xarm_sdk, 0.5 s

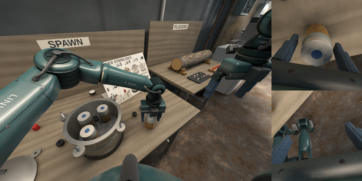R 347 -328 269, -1 1 -100, 0 -100 -1, 110. L 404 -97 63, 0 0 -100, 0 -100 0, 73. Base. Camera 116 -4 474, 80 -4 -61, -5 -100 0
right.set_servo_cartesian([347.5, -328.4, 268.8, -179.7, 0.5, 0.0])
right.set_gripper_position(850)
left.set_servo_cartesian([404.1, -97.2, 62.9, -179.9, 0.1, 0.1])
left.set_gripper_position(561)
base.move(0.0, 0.0, 0.0)

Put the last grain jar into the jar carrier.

left.set_servo_cartesian([404.1, -97.2, 62.8, -180.0, 0.1, 0.0])
left.set_gripper_position(468)
base.move(-0.1, 0.0, 0.0)
